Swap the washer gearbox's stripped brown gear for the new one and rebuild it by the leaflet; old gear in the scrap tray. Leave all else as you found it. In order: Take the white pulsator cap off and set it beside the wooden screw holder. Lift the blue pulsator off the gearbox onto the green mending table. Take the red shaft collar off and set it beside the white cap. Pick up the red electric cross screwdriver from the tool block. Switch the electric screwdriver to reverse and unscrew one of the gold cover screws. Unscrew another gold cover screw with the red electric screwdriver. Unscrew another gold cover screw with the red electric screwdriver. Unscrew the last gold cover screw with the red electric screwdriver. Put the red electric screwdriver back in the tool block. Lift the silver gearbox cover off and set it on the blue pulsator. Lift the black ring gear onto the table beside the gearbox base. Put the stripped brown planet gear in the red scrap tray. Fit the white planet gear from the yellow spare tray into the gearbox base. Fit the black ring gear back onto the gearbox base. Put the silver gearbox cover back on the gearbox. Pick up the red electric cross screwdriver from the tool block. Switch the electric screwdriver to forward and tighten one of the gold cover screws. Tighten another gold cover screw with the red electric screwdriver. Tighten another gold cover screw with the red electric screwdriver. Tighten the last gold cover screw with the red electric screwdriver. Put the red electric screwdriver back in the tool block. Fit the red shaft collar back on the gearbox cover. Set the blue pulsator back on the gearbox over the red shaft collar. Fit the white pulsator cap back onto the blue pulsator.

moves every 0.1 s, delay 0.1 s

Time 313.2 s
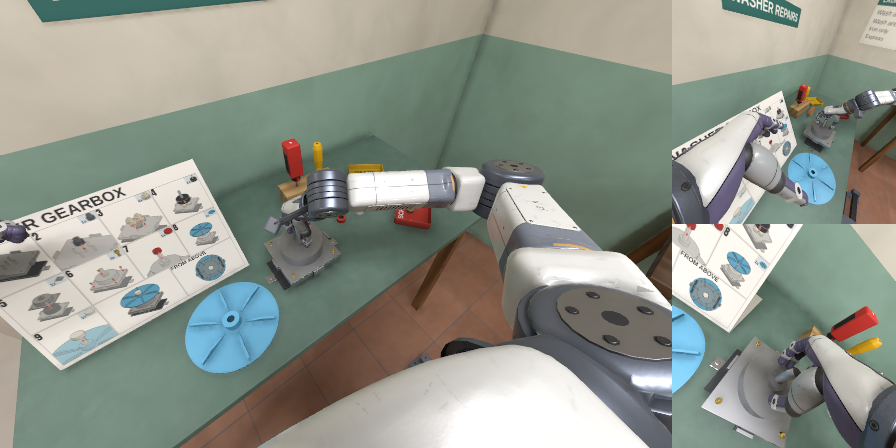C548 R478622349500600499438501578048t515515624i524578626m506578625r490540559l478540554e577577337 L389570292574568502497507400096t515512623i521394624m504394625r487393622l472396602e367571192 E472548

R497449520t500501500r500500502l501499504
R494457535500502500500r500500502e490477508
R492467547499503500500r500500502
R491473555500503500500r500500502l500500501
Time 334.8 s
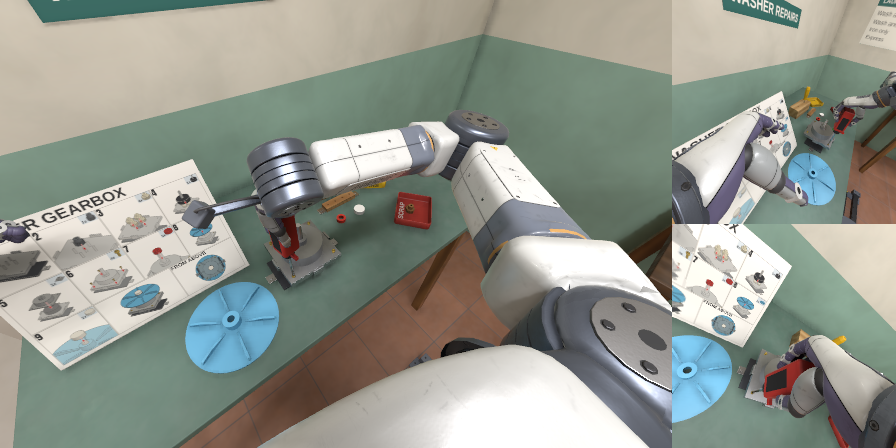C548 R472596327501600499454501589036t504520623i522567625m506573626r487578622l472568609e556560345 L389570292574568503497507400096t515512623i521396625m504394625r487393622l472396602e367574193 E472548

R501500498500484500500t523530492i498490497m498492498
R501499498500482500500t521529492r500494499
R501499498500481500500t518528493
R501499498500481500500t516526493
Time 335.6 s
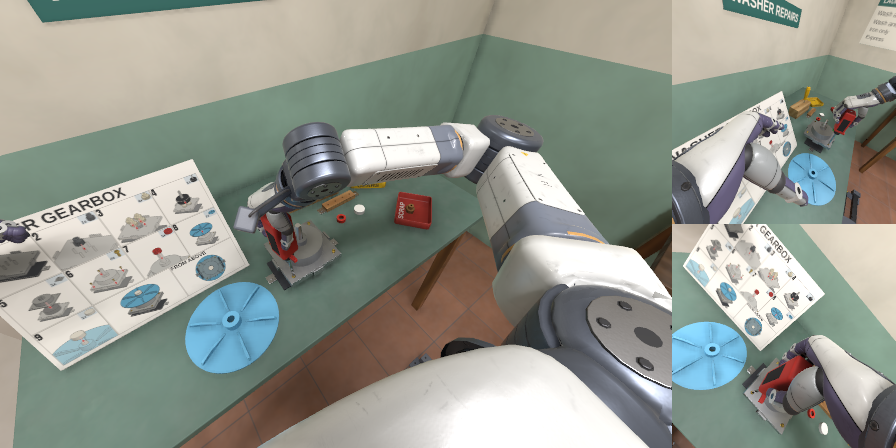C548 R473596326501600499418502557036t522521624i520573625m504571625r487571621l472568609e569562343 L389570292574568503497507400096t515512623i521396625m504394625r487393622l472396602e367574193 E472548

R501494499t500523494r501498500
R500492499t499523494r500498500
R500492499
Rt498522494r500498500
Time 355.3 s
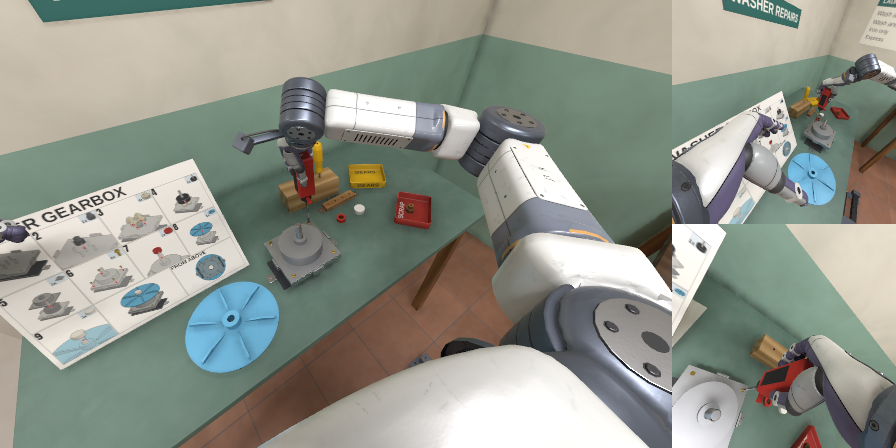C548 R479594371511599506456499590036t514521624i521572626m504572625r488572622l472568609e567558344 L389570292574568503497507400096t515512623i521396625m504394625r487393622l472396602e367574194 E472548

hold
hold
hold
R501507500
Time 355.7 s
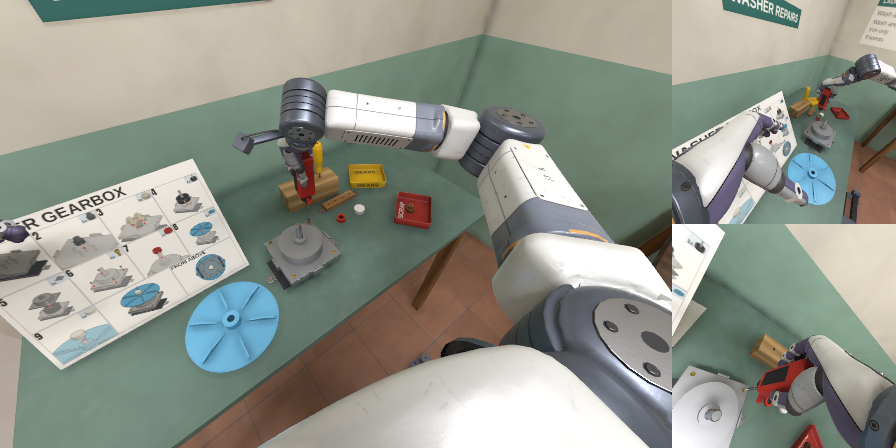C548 R479594370511599506457499590036t514521624i521572626m504572625r488572622l472568609e567558344 L389570292574568503497507400096t515512623i521396625m504394625r487393622l472396602e367574194 E472548

hold
R501507500t501532489r501493498
hold
R501507501
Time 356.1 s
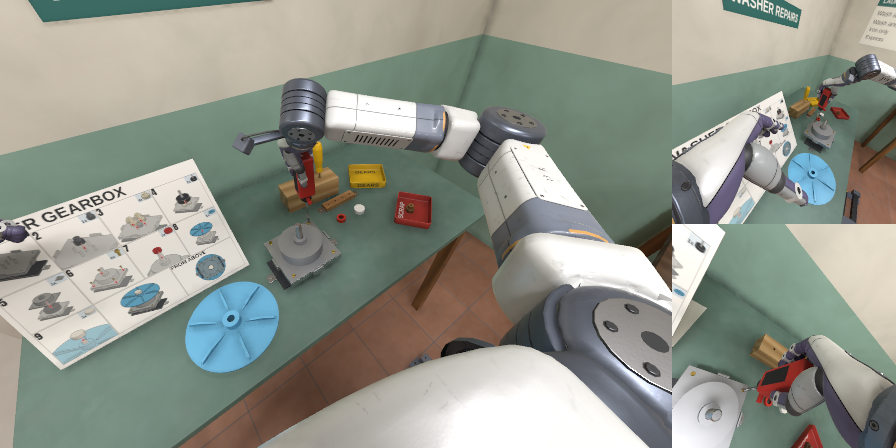C548 R479594370511599506456499590036t514521624i521571626m504572625r488572621l472568609e568558344 L389570292574568503497507400096t515512623i521396625m504394625r487393622l472396602e367574194 E472548

R501507501
R501507501499501499500
Rt502533489m501491498r500494499
hold
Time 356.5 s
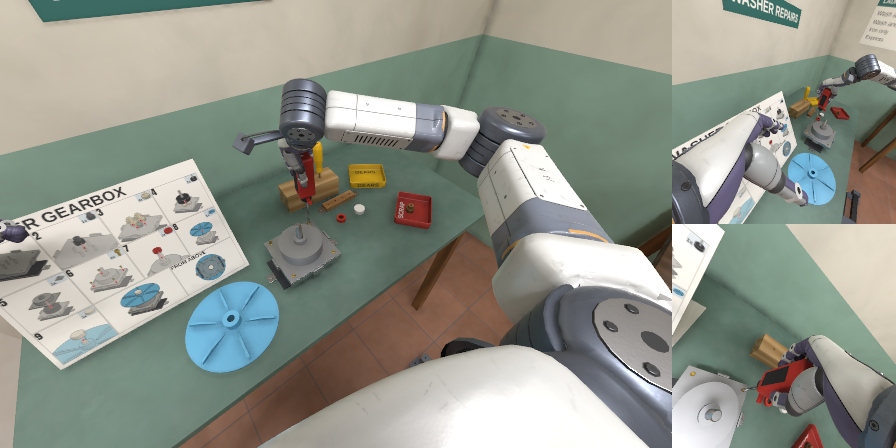C548 R479594370511599506457499590036t514520624i521571626m504572625r488572621l472568609e567558344 L389570292574568503497507400096t515512623i521396625m504394625r487393622l472396602e367574194 E472548

R501508500
hold
R501507500
hold
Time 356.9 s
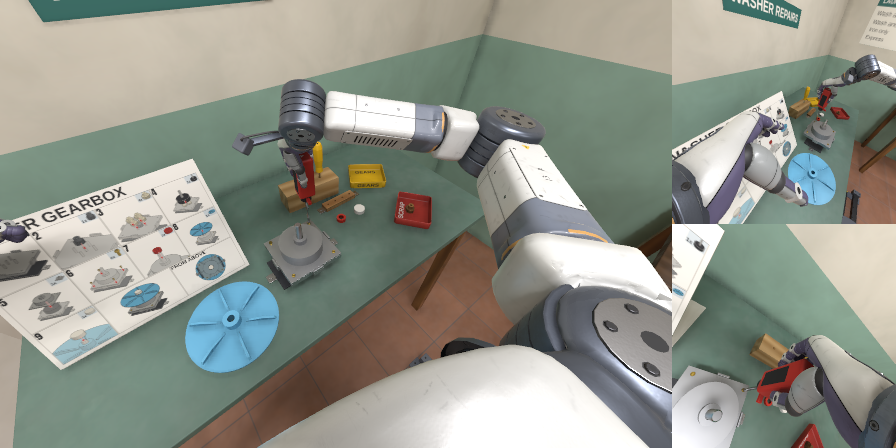C548 R479595370511599506457499590036t514520624i521571626m505572625r488572621l472568609e567558344 L389570292574568503497507400096t515512623i521396625m504394625r487393622l472396602e367574194 E472548

Rt503533489i499482495
hold
hold
hold
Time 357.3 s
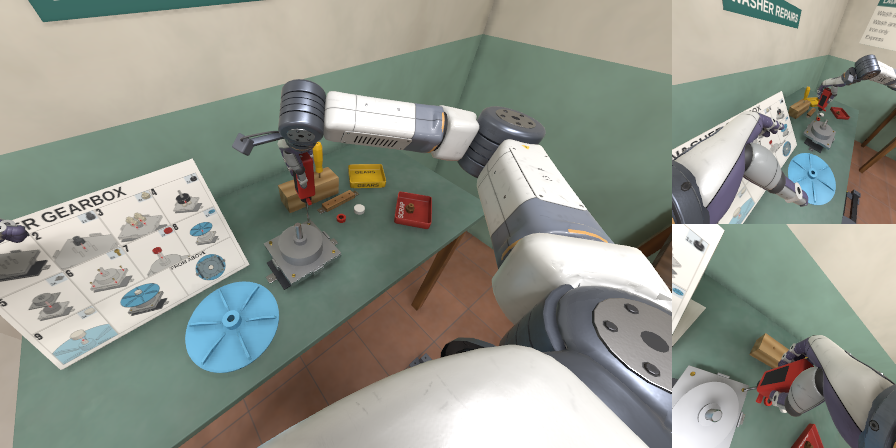C548 R479595370511599506457499590036t515521624i521571626m505572625r488572621l472568609e567558344 L389570292574568503497507400096t515512623i521396625m504394625r487393622l472396602e367574194 E472548

hold
hold
hold
hold
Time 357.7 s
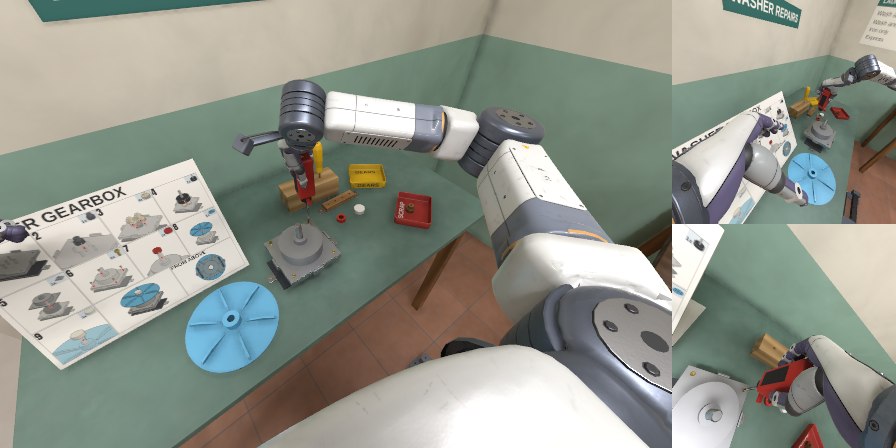C548 R479595370511599506457500590036t515521624i521571626m505572625r488572621l472568609e567558344 L389570292574568503497507400096t515512623i521396625m504394625r487393622l472396602e367574194 E472548

hold
R501507501
hold
R501507500
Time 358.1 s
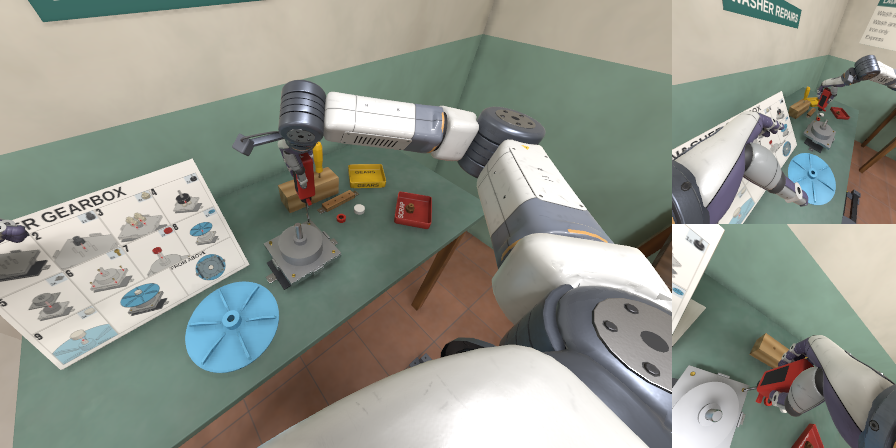C548 R479595370511599506457499590036t515521624i521571626m505572625r488572621l472568609e567558344 L389570292574568503497507400096t515512623i521396625m504394625r487393622l472396602e367574194 E472548

R501507500499501499500
hold
R500508501
hold
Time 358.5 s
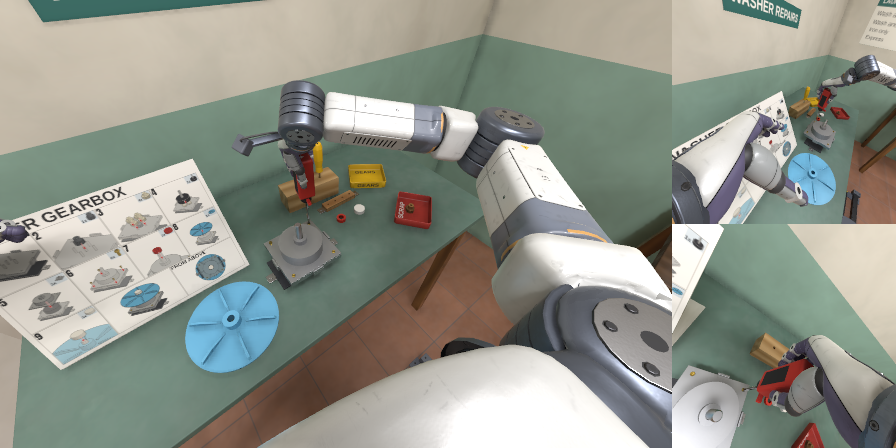C548 R479595370511599506458500591036t515521624i521571626m505572625r488572621l472568609e567559344 L389570292574568503497507400096t515512623i521396625m504394625r487393622l472396602e367574194 E472548

R501507500t504533489r500494498
hold
hold
R501508501499501500500
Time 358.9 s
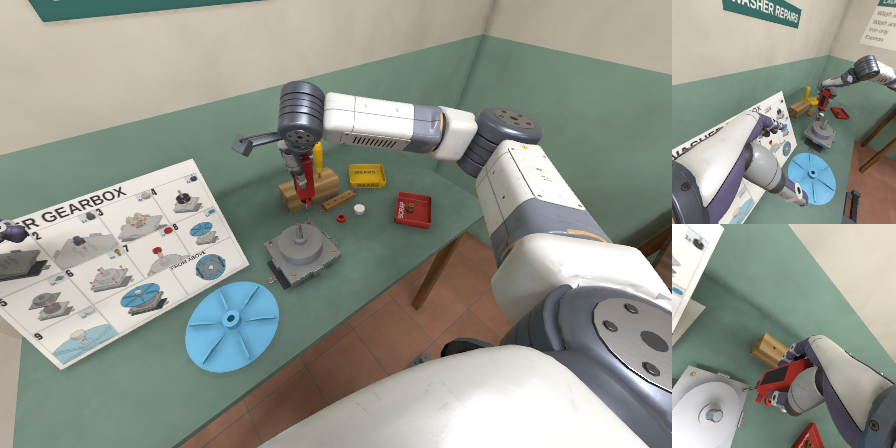C548 R479595370511599506458500591036t517520624i521571626m505571625r488571620l472568609e567559344 L389570292574568503497507400096t515512623i521396625m504394625r487393622l472396602e367574194 E472548

hold
hold
hold
Rt501533489m499492498
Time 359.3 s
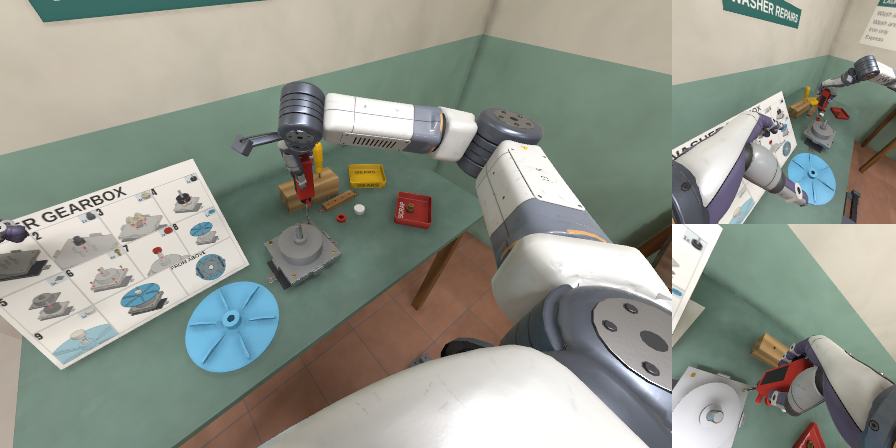C548 R479595370511599505459500591036t517521624i521571626m505571625r488571620l472568609e567559344 L389570292574568503497507400096t515512623i521396625m504394625r487393622l472396602e367574194 E472548

hold
hold
hold
hold
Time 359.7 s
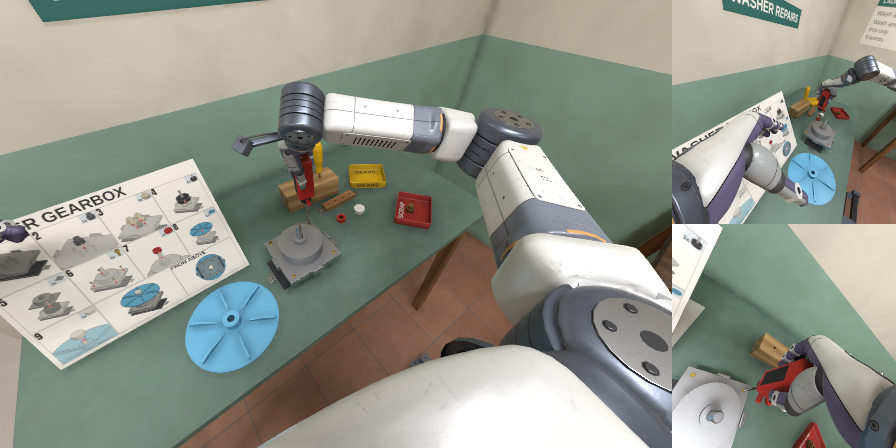C548 R479595370511599505459500591036t516521624i521571626m504571625r488571620l472568609e567559344 L389570292574568503497507400096t515512623i521396625m504394625r487393622l472396602e367574194 E472548

R501507500500501499500
R501507500
hold
hold
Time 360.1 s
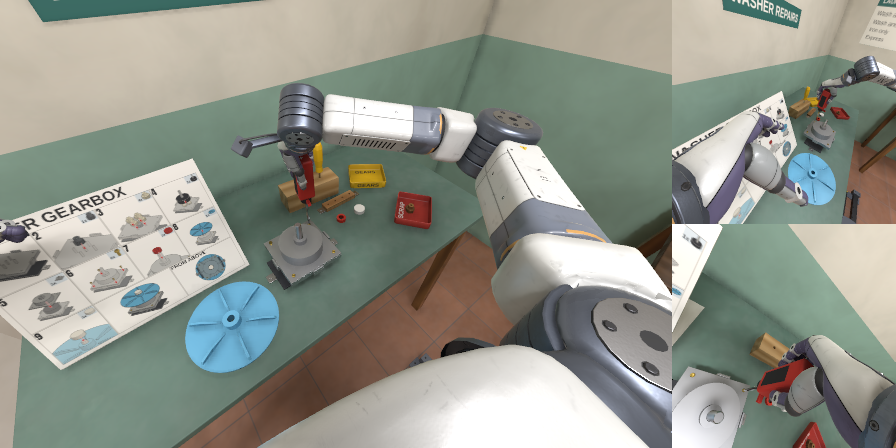C548 R479596370511599506459499591036t515521624i521571625m504572625r487572620l472568609e567559344 L389570292574568503497507400096t515512623i521396625m504394625r487393622l472396602e367574194 E472548

R502507501
R502508501
Ri500484496r501494499
Rt509535490i500486497
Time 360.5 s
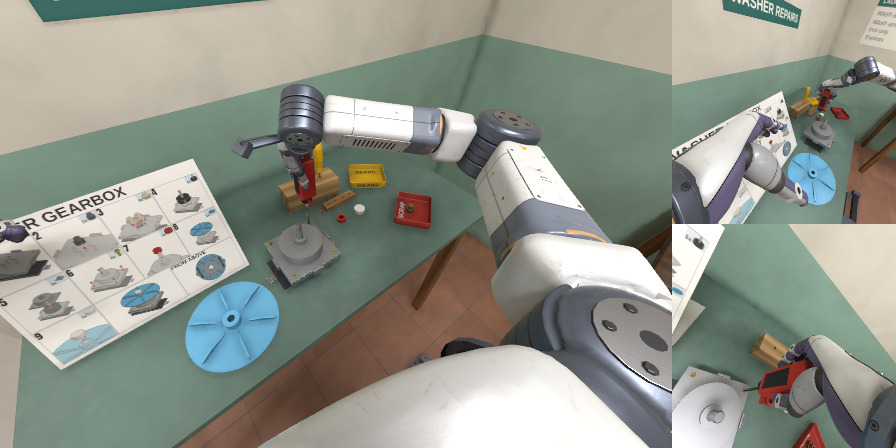C548 R479596370511599506458499591036t508519624i521568625m504572625r488574621l472568609e567559344 L389570292574568503497507400096t515512623i521396625m504394625r487393622l472396602e367574194 E472548

R500500501500500500500t513536489i499489497m500492498r500493499
Rt517537489i499491498
Rt519537489
hold
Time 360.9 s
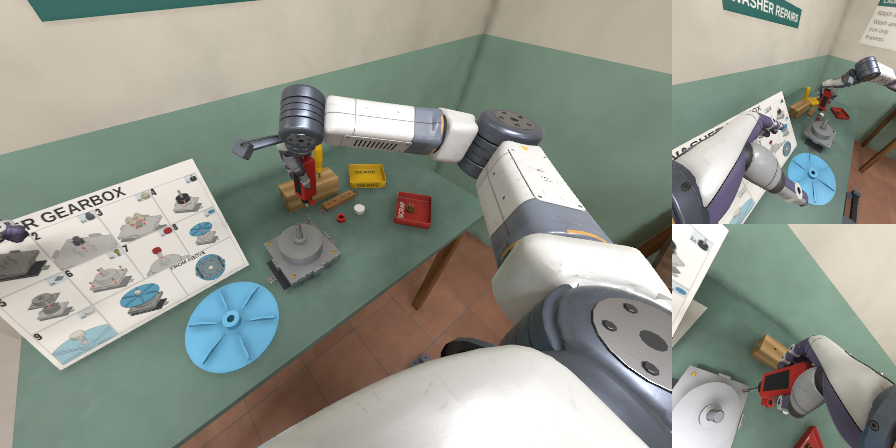C548 R478596370511599507456498590036t505518623i522567625m505572625r489576621l472568609e567559343 L389570292574568503497507400096t515512623i521396625m504394625r487393622l472396602e367574193 E472548

Rt520537488
hold
R500501501499498500500t521535490i498491498m499493498r498493499
R501500500499490500500t522533490i498492498
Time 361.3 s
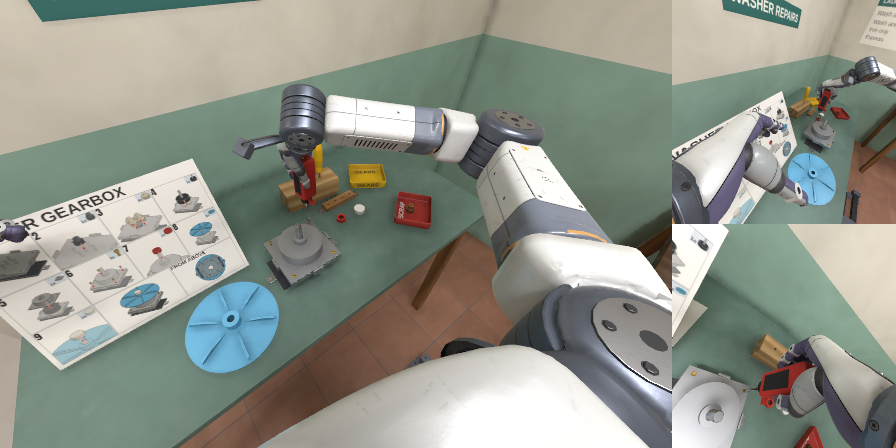C548 R478596370511599507456499590036t506518624i522567625m505572625r489576621l472568609e567559343 L389570292574568503497507400096t515512623i521396625m504394625r487393622l472396602e367574194 E472548

R501500499500484500500t522532491i498493498m499494498
R501500498500482500500t519530492
R500500498500481500500t516529492
R500500497500481500500t514527492i499488497r500495499
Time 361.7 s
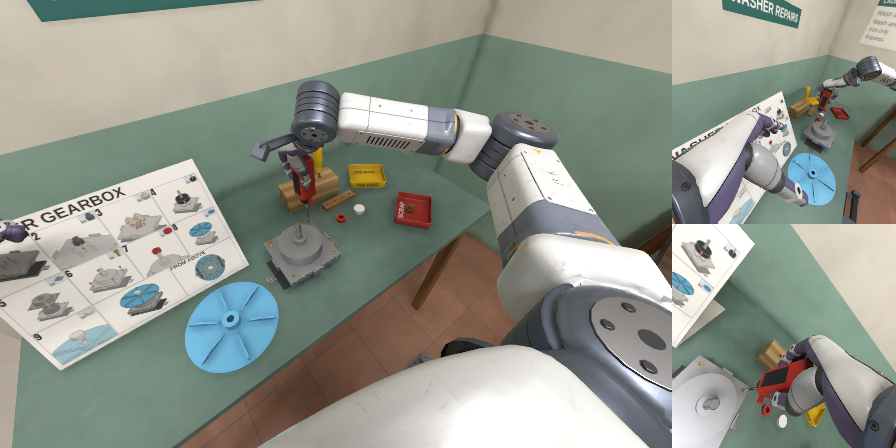C548 R479595369509599509436499577037t516520624i521571626m504572625r487573621l472568609e572560342 L389569292574568503497507400096t515512623i521396625m504394625r487393622l472396602e367574193 E472548

R500500498500481500500t511525493
R501500498500480500500t507524494i500485497r500496499
R501499499500485501500t503522494
R501497499t499522494i500483496r501500501
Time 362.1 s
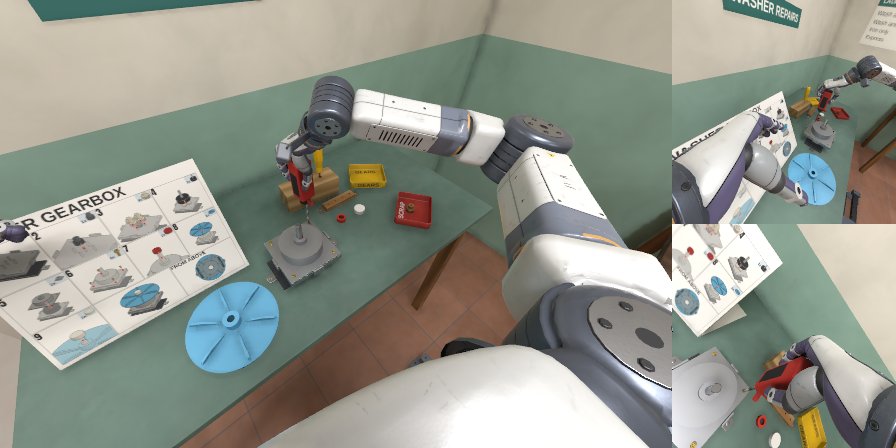C548 R479595369507599511418499557035t525522624i520574626m504571625r487569620l472568609e577560340 L389570292574568503497507400096t515512623i521396625m504394625r487393622l472396602e367574193 E472548

R501495500500498500500t496521495r501500501
R500493500500500500500t495521495
R500494500
Rt496522494r500498500
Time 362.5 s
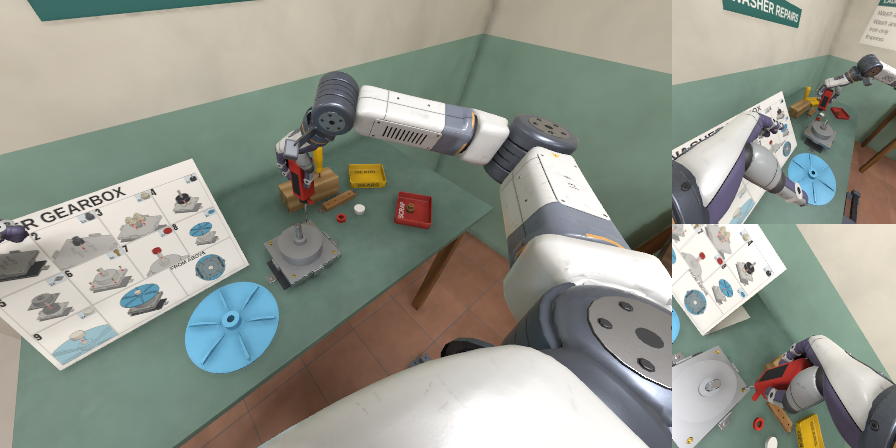C548 R479594369506599511416499554036t522521624i520573626m504571625r488569621l472568609e579560340 L389570292574568503497507400096t515512623i521396625m504394625r487393622l472396602e367574193 E472548

R500498500
Rt496522494i500484497
hold
R499497499t497527491i500482495m501493498r500497499
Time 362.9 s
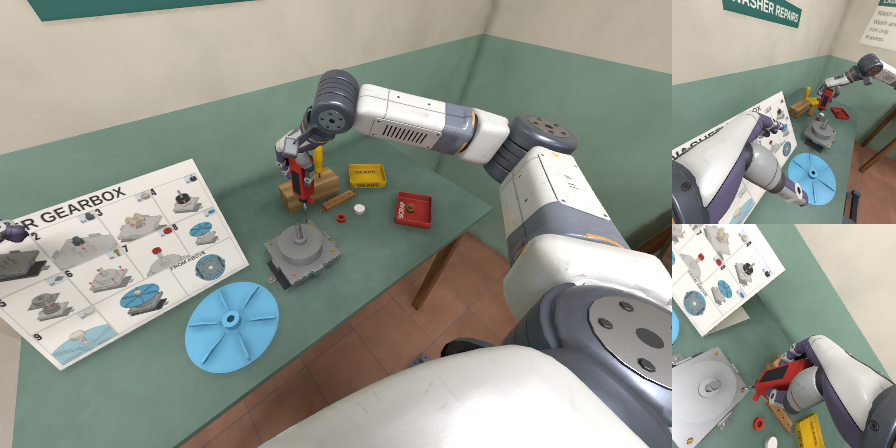C548 R479594369506599511416499554036t520521625i520573626m504571625r488570621l472568609e579560340 L389570292574568503497507400096t515512623i521396625m504394625r487393622l472396602e367574193 E472548

R495489498500502500500t498532490i500480495m501492498r500496499e496493502
R489482496500506500500t498533489i500480494e486488506 Le500500500
R476484493501512499500t498533489
R466493489501517498500
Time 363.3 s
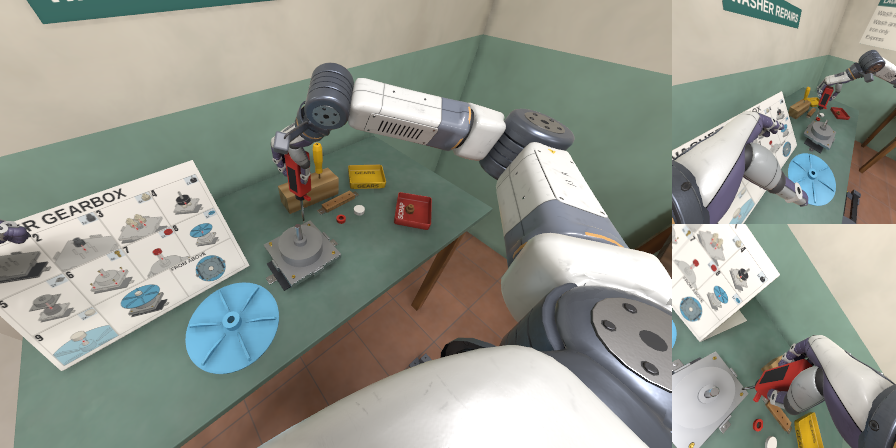C548 R477590368506599510419499558036t518521625i521572626m504571625r487570621l472568609e576558341 L389570292574568503497507400096t515512623i521396625m504394625r487393622l472396602e367574193 E472548

R460498484500520498500
R462499480500522499500
R467499475500522499500
R472499472501521499500t498533489i500481495r501495499
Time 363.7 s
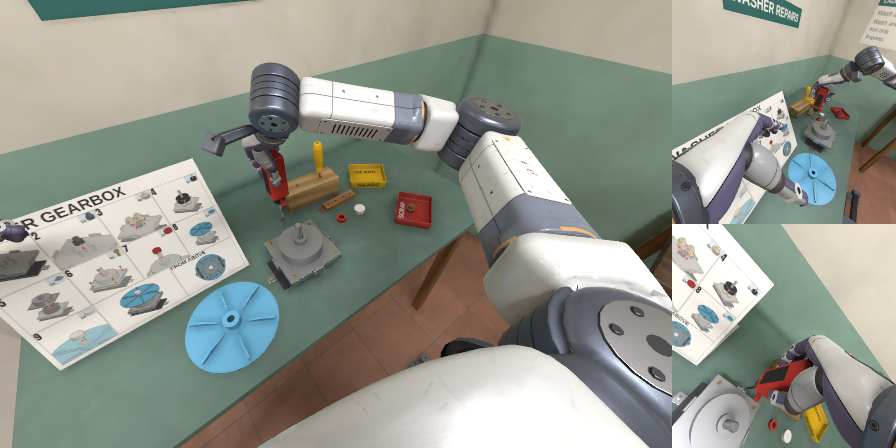C548 R463589361510599508437501578036t517521625i521572626m504572626r487570621l472568609e558555345 L389570292574568503497507400096t515512623i521396625m504394625r487393622l472396602e367574193 E472548

R478502475501517499500e460495500
R484505482500512499500e471498499
R492505491500507499500e485498499
hold
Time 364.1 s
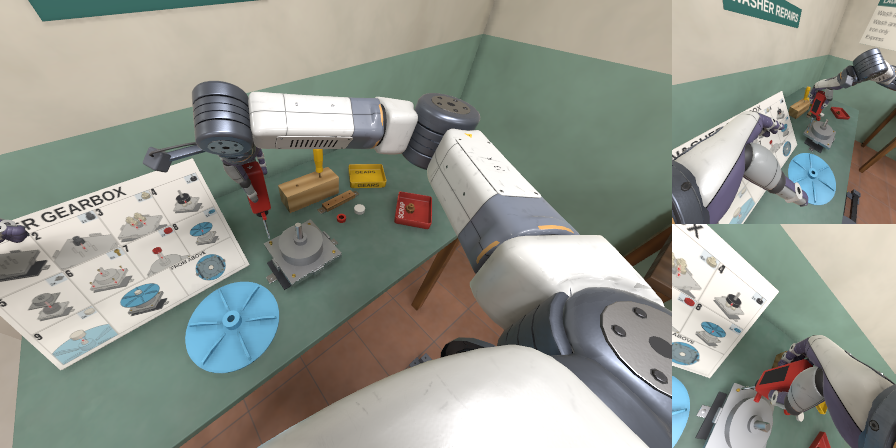C548 R455590353513599506455501589036t516521625i521572626m504572626r488571622l472568609e542554346 L389570292574568503497507400096t515512623i521396625m504394625r487393622l472396602e367574193 E472548

R501499499500500500500
hold
hold
hold
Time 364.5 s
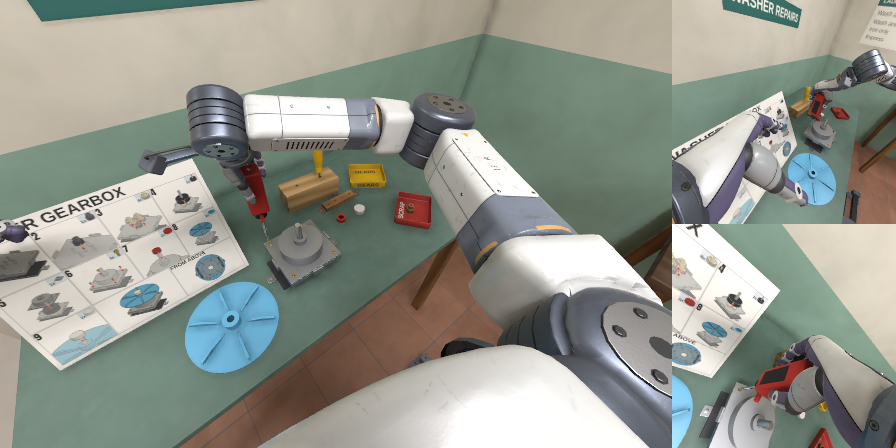C548 R454591352513599506456501590036t516521625i521572626m504572626r488571622l472568609e540554345 L389570292574568503497507400096t515512623i521396625m504394625r487393622l472396602e367574193 E472548

R501500501
R502502502
R502505502
R501507501t498533489r500493498
R501507500
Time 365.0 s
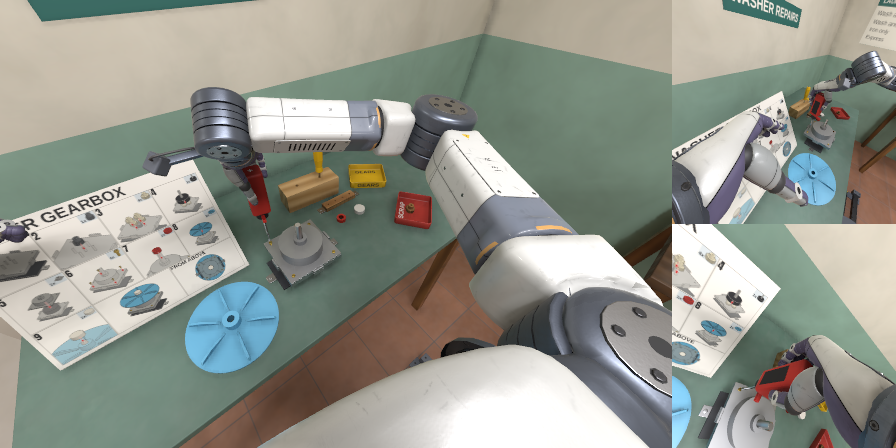C548 R455592353513599505455501590036t516521625i521572626m504572626r488571622l472568609e541554345 L389570292574568503497507400096t515512623i521396625m504394625r487393622l472396602e367574193 E472548

R500504499
R500501499
hold
R500500500
hold
